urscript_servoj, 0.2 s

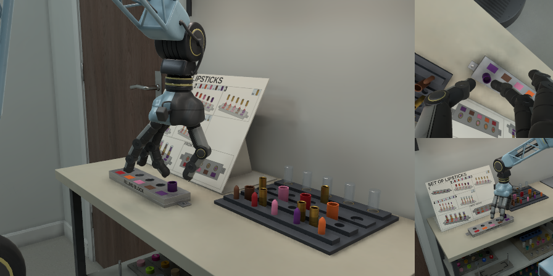R joints -16 6 1 117 3 58 -102, 535 161 72, -3 4 -100, -46 89 5, 31, tips 0 -30 175, 30 101 173, 0 25 178, -30 101 173. Torso joints 249. Camera -8 -517 327, 67 71 -21, 73 -69 0
servoj([-0.2783, 0.1071, 0.0199, 2.0342, 0.0565, 1.0194, -1.7835])
rq_move(202)
set_thumb([0.000, -0.030, 0.175])
set_index([0.030, 0.101, 0.173])
set_middle([0.000, 0.025, 0.178])
set_ring([-0.030, 0.101, 0.173])
set_torso([0.249])

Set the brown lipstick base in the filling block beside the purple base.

servoj([-0.2178, 0.1721, -0.0168, 1.9256, 0.0402, 1.1316, -1.8761])
rq_move(204)
set_thumb([0.000, -0.028, 0.175])
set_index([0.030, 0.120, 0.161])
set_ring([-0.030, 0.120, 0.161])
